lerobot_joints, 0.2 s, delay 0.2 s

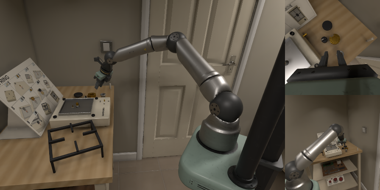R joints 37 59 52 76 119 -41 26, 768 -93 108, 49 1 -87, 3 -100 1, 28. Torso joints 550. Base. Camera 25 686 582, 43 -78 -45, -87 -50 4
{"j1.pos": 37.2, "j2.pos": 59.0, "j3.pos": 52.5, "j4.pos": 75.9, "j5.pos": 119.0, "j6.pos": -40.6, "j7.pos": 25.8, "grip.pos": 26, "t1.pos": 549.9, "forward.pos": 0.0, "left.pos": 0.0, "turn_left.pos": 0.0}

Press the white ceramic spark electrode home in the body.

{"j1.pos": 37.5, "j2.pos": 63.6, "j3.pos": 48.0, "j4.pos": 64.4, "j5.pos": 118.4, "j6.pos": -41.0, "j7.pos": 29.4, "grip.pos": 26, "t1.pos": 549.9, "forward.pos": 0.0, "left.pos": 0.0, "turn_left.pos": 0.0}
